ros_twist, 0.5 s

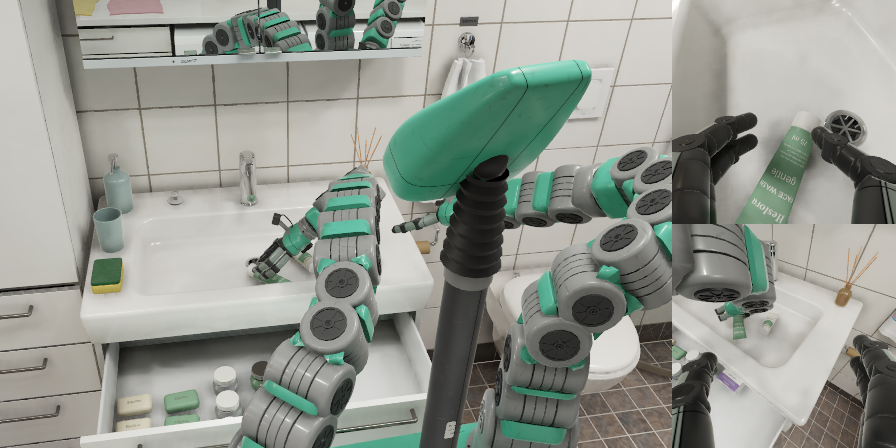R 577 -192 1048, 74 44 -51, 56 -83 9, 126, tips 0 -75 146, 12 74 147, -12 74 147. L 749 140 827, 14 71 -69, 95 -28 -10, 51, tips 0 35 146, 12 -33 147, -12 -33 147. Camera -642 318 1879, 81 -21 -55, -23 -97 3

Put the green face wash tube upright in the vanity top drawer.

right_twist: {linear: {x: 0.000, y: 0.000, z: 0.000}, angular: {x: 0.00, y: 0.00, z: 0.00}}
right_gripper: {position: 0.126}
right_thumb: {thumb_x: 0.000, thumb_y: 0.000, thumb_z: 0.000}
right_index: {index_x: 0.000, index_y: 0.000, index_z: 0.000}
right_middle: {middle_x: 0.000, middle_y: 0.000, middle_z: 0.000}
left_twist: {linear: {x: 0.013, y: -0.015, z: -0.030}, angular: {x: 0.00, y: 0.00, z: -0.70}}
left_gripper: {position: 0.051}
left_thumb: {thumb_x: 0.000, thumb_y: 0.000, thumb_z: 0.000}
left_index: {index_x: 0.000, index_y: 0.000, index_z: 0.000}
left_middle: {middle_x: 0.000, middle_y: 0.000, middle_z: 0.000}
